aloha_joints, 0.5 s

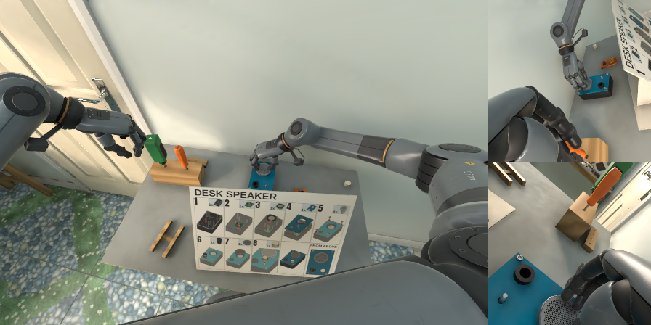R joints 41 56 -69 72 -64 39 107, 548 -178 76, 1 0 -100, 36 93 0, 29, tips 17 25 123, 26 71 124, 6 70 124, -13 40 66. L joints 25 61 -15 118 92 -79 -32, 506 202 314, 0 0 -100, -25 97 0, 5, tips 17 -36 124, 24 -58 125, 6 -58 124, -13 -40 67. Torso joints 768. Base. Head -11 54. Camera 120 -14 733, 57 -12 -81, -20 -98 0
[0.434, 1.071, -0.267, 2.063, 1.607, -1.380, -0.552, 0.05, 0.017, -0.036, 0.124, 0.024, -0.058, 0.125, 0.006, -0.058, 0.124, -0.013, -0.040, 0.067, 0.714, 0.976, -1.200, 1.249, -1.114, 0.679, 1.870, 0.30, 0.017, 0.025, 0.123, 0.026, 0.071, 0.124, 0.006, 0.070, 0.124, -0.013, 0.040, 0.066, 0.768, 0.000, 0.000, 0.000, -0.200, 0.948]

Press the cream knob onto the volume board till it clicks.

[0.436, 1.070, -0.270, 2.062, 1.606, -1.381, -0.550, 0.06, 0.017, -0.036, 0.124, 0.024, -0.058, 0.125, 0.006, -0.058, 0.125, -0.014, -0.040, 0.067, 0.677, 1.121, -1.153, 1.370, -1.075, 0.705, 1.863, 0.32, 0.017, 0.024, 0.123, 0.026, 0.071, 0.125, 0.006, 0.071, 0.124, -0.013, 0.040, 0.066, 0.768, 0.000, 0.000, 0.000, -0.198, 0.947]
